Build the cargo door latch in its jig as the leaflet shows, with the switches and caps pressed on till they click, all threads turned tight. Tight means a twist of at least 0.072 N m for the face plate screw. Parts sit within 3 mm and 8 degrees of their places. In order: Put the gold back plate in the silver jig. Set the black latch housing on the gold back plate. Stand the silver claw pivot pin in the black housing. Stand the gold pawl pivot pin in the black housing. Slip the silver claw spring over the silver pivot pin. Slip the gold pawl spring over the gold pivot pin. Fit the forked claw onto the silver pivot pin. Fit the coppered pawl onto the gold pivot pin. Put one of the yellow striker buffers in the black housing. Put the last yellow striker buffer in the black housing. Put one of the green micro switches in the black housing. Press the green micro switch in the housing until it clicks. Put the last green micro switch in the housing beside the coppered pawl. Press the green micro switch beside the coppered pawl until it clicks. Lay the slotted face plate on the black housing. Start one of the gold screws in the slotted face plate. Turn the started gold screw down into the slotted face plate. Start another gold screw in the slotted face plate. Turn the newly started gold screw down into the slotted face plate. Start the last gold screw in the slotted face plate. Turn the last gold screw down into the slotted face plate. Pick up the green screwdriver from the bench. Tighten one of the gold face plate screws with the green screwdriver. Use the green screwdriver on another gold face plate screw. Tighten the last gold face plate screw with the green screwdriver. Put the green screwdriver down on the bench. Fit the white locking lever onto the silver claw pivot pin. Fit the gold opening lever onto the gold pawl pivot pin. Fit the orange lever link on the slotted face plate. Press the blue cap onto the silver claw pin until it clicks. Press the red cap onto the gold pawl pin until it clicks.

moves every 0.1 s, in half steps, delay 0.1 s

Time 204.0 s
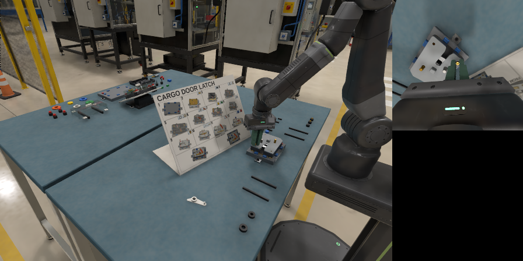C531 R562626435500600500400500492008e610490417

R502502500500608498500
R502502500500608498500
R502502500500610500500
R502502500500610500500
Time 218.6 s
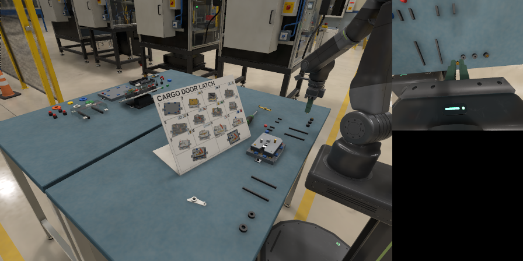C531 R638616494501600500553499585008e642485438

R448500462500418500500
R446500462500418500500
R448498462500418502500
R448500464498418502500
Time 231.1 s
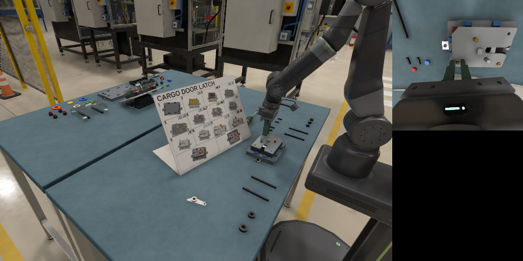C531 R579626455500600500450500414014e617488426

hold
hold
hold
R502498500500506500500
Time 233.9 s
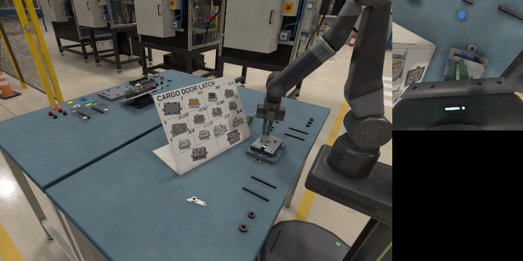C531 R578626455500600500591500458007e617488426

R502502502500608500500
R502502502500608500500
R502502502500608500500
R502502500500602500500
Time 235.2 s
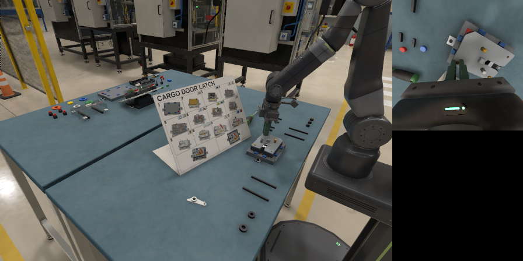C531 R578626455500600500492500400007e617488426

R502502500
R502500500500492500500
R502498500500454500500
R500496500500412500500
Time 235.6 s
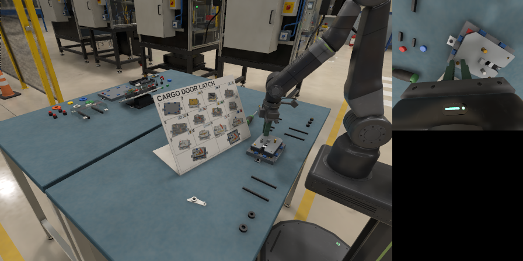C531 R579626455500600500494500400014e617488426

R500498500500394502500
R500500500500392502500
R502500500500392500500
R502498498500390500500
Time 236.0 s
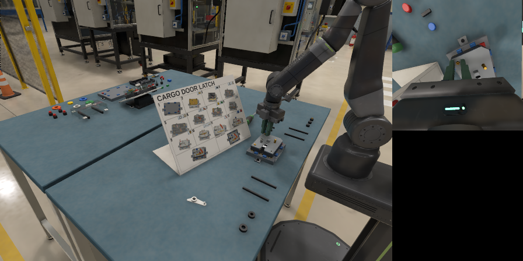C531 R578626456500600500563500422014e617488426

R502498498500390500500
R502500500500392500500
R500500500500392500500
R500500500500390500500
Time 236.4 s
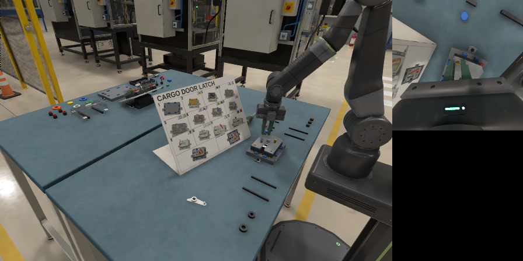C531 R579626455500600500600500494014e617488426

R502500500500390500500
R502500500500392500500
R500498500500392500500
R500498500500392500500
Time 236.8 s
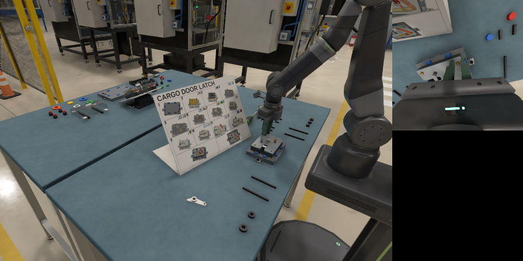C531 R579626456500600500564500577014e617488426

R502500500500392500500
R502500500500390500500
R500500500500390500500
R500500500500392500500
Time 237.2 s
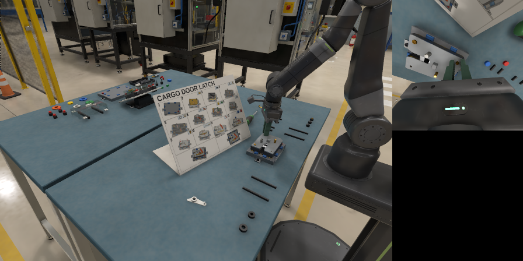C531 R579626456500600500486500599014e617488426

R502500498500392500500
R502498498500390500500
R500498500500390500500
R500500500500392502500
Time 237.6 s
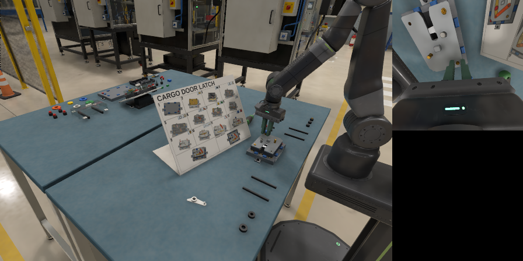C531 R579626455501600500417501556014e617488426

R502500500500392502500
R502498500500392500500
R502498500500392500500
R500500500500390500500
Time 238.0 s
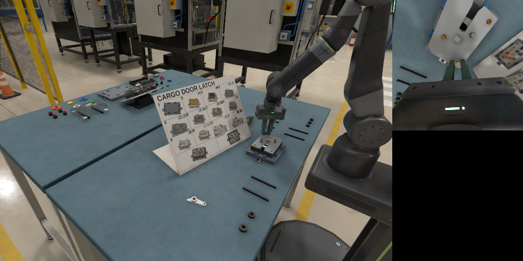C531 R579626455500600500403500477014e617488426

R500500500500390500500
R500500500500400500500
R502500500500438502500
R502500500500478502500
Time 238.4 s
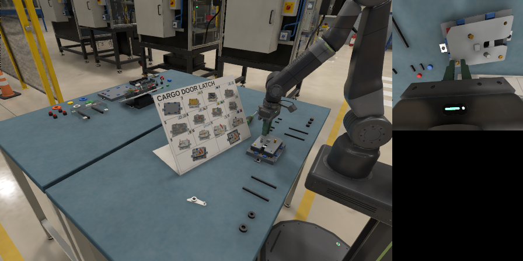C531 R578626456500600500446500416014e617488426

hold
R500498498500500500486
hold
hold
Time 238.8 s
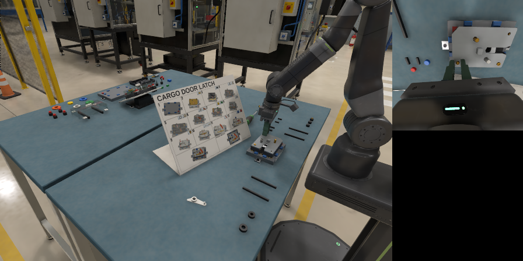C531 R578626455500600500449500414014e617488426

R502500500
hold
hold
R502500500500508500500
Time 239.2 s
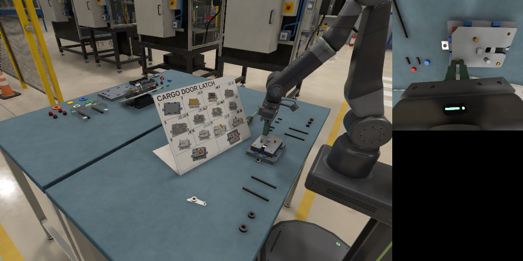C531 R578626455500600500449500414008e617488426

R502500500500546500500
R502502500500588500500
R502502500500606500500
R502502500500608500500
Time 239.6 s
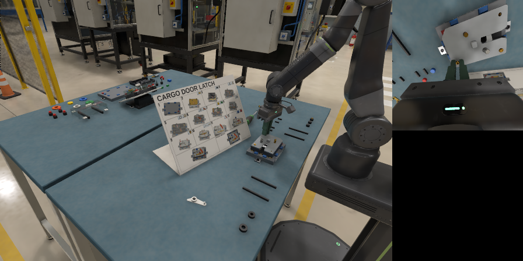C531 R578626455500600500412500453008e617488426

R500502500500608500500
R500502500500610500500
R500502500500610500500
R500502500500608500500
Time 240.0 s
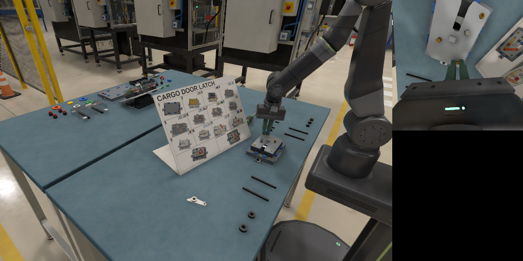C531 R579626455500600500406500534008e617488426

R500502500500608500500
R500502500500610500500
R500502500500610500500
R500502500500608500500
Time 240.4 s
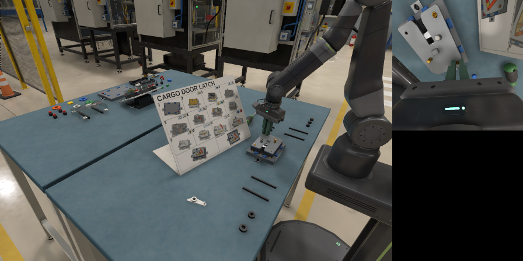C531 R579626455500600500462500593008e617488426

R500502500500608500500
R500502500500610500500
R500502500500610500500
R500502500500608500500
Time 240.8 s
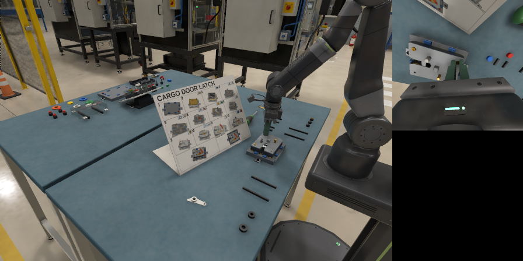C531 R579626455500600500533500594008e617488426

R500502502500608502500
R500502502500610502500
R500502502500610500500
R500502502500608500500
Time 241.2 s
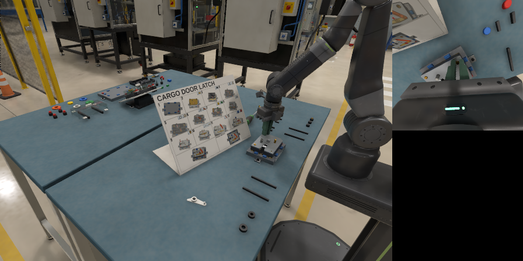C531 R579626455500600500596500529008e617488426

R500502502500608500500
R500502502502610500500
R500502502502610500500
R500502502500608500500
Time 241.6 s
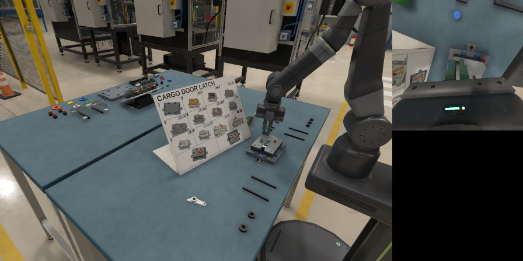C531 R578626455500600500586500449008e617488426

R502502502500608500500
R502502502500610500500
R502502500502610500500
R502502500502600500500
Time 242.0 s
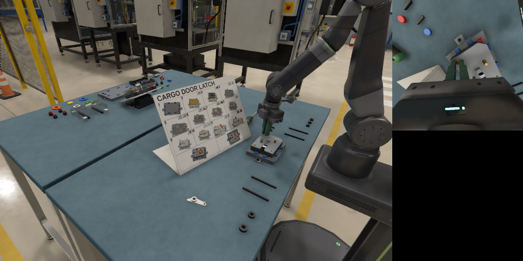C531 R578626455500600500520500402008e617488426

R502502500500562500500
R502502500500522500500
hold
hold
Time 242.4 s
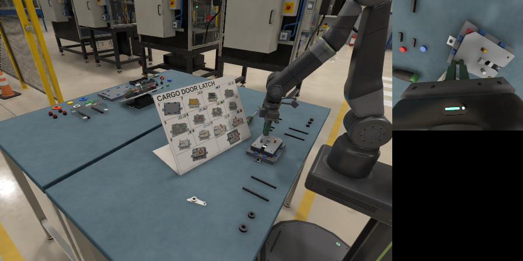C531 R578626455500600500492500400008e617488426

R502502500500500500510
R502502500500500500506
hold
hold
R500498500500490500500
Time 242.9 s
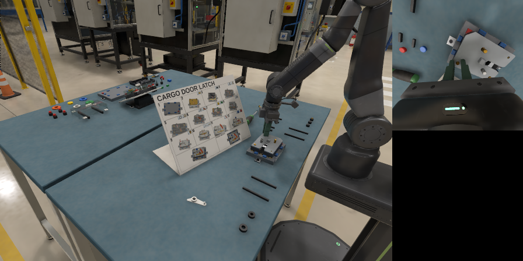C531 R579626455500600500491500400014e617488426

R500498500500452500500
R502498500500412500500
R502498500500396500500
R500498500500392500500
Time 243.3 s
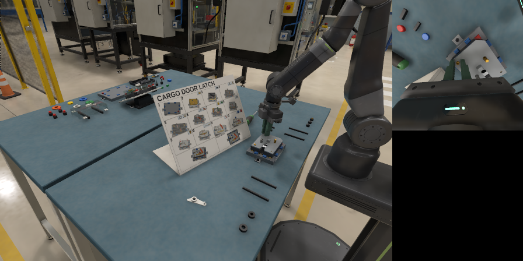C531 R579626456500600500545500411014e617488426

R500500500500390500500
R502500500500390500500
R502500500500392500500
R502498498500392500500
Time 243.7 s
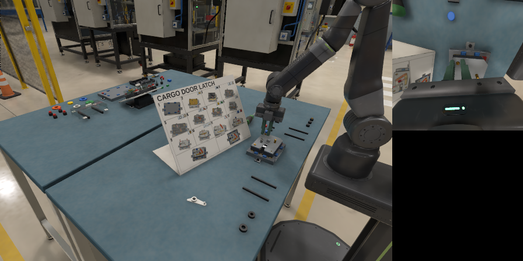C531 R579626456500600500596500474014e617488426

R500500498500392500500
R500500500500392500500
R500500500500390500500
R502498500500390500500
